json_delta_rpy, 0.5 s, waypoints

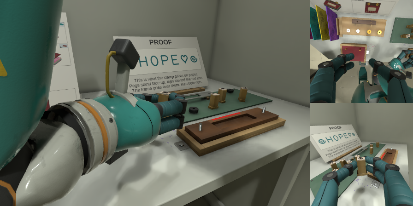R 406 -156 890, 59 -79 -16, -80 -59 -5, 16, tips 0 -17 146, 12 16 146, -12 17 147. L 435 137 1057, 0 0 -100, 0 -100 0, 34, tips 0 26 145, 12 -25 146, -12 -25 146. Base. Camera 185 -39 990, 84 -39 -38, -42 -91 0

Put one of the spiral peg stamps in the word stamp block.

{"right": {"position": {"x": -21.7, "y": -78.9, "z": -3.2}, "rotation": {"roll": -5.6, "pitch": -2.3, "yaw": -5.8}, "grip": 0.01, "thumb": {"thumb_x": 0.0, "thumb_y": 4.0, "thumb_z": -1.2}, "index": {"index_x": 0.0, "index_y": -3.7, "index_z": -1.0}, "middle": {"middle_x": 0.0, "middle_y": -3.2, "middle_z": -0.9}}, "left": {"position": {"x": 0.4, "y": -0.5, "z": -0.1}, "thumb": {"thumb_x": 0.0, "thumb_y": -0.6, "thumb_z": 0.0}, "index": {"index_x": 0.0, "index_y": -0.3, "index_z": 0.1}, "middle": {"middle_x": 0.0, "middle_y": -0.3, "middle_z": 0.1}}}
